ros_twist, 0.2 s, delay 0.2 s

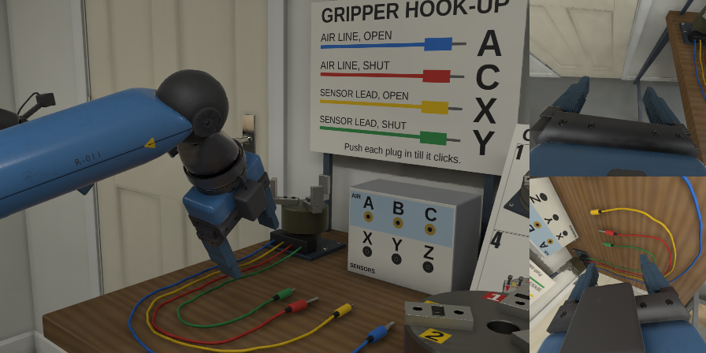R 442 -293 980, 56 14 -82, -83 5 -56, 75. L 517 211 987, 73 -8 -68, -18 -98 -8, 94. Base. Camera -97 -754 1209, 76 62 -20, 63 -78 -1

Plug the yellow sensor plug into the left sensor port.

right_twist: {linear: {x: 0.087, y: -0.062, z: -0.013}, angular: {x: -1.09, y: -0.21, z: 0.83}}
right_gripper: {position: 0.024}
left_twist: {linear: {x: 0.000, y: 0.000, z: 0.000}, angular: {x: 0.00, y: 0.00, z: 0.00}}
left_gripper: {position: 0.094}
cmd_vel: {linear: {x: 0.000, y: 0.000}, angular: {z: 0.00}}
